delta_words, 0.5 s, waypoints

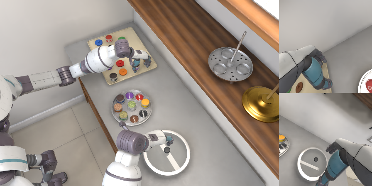R 62 1081 403, 0 100 0, 92 0 40, 119, tips 21 -14 152, 30 130 154, 6 130 155. L 6 1226 991, -1 100 -1, -83 -2 -56, 69, tips 21 -14 153, 30 -103 155, 6 -103 154. Base. Camera 1353, 0 84 54, 100 0 0

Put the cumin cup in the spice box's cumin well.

R right 0 L right 44 down 37 away 124 tipaway 1 ccw 14 open 1t500500500i500500500m500500500 B500500500
